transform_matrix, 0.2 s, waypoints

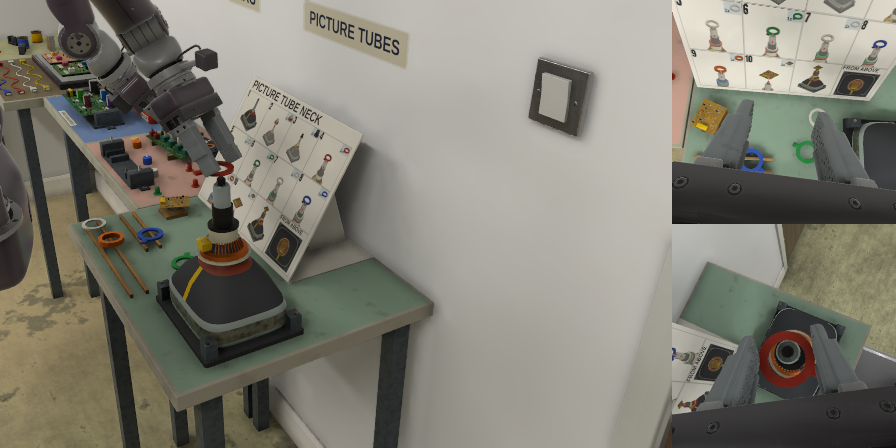R 438 -3 289, 29 -50 -82, -85 -52 1, 50. L 473 284 254, 63 -8 -77, -12 -99 1, 56. Base. Camera 33 -895 690, 51 73 -46, 83 -56 3
right matrix: 0.433 -0.853 0.292 0.438 -0.693 -0.522 -0.497 -0.003 0.576 0.013 -0.817 0.289; gripper: 0.050
left matrix: 0.763 -0.119 0.635 0.473 -0.087 -0.993 -0.082 0.284 0.640 0.008 -0.768 0.254; gripper: 0.056
base: 0.000 0.000 0.000

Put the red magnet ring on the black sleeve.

right matrix: 0.396 -0.875 0.279 0.441 -0.703 -0.485 -0.520 -0.010 0.590 0.010 -0.807 0.289; gripper: 0.040
left matrix: 0.764 -0.119 0.635 0.472 -0.087 -0.993 -0.082 0.284 0.640 0.008 -0.768 0.254
base: 0.000 0.000 -0.001
